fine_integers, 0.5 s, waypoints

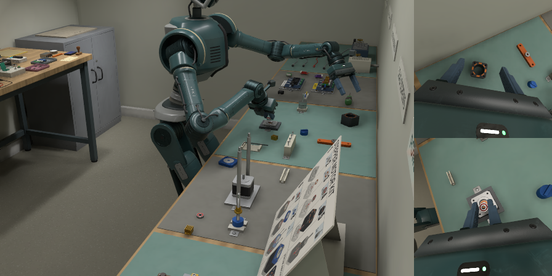R 355 -15 54, 18 65 -74, 96 -26 1, 21. L 664 151 147, 52 -44 -73, -65 -76 0, 80. Base. Camera 701 -1765 714, -31 86 -40, 94 33 0
35504,-1530,5352,-20508,-15677,-8039,2083,66383,15054,14748,25462,-9309,9948,8000,0,0,0

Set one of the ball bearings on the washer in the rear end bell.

35856,-131,4152,-20600,-15589,-8071,1213,66367,15040,14734,25462,-9310,9948,7902,7,45,0
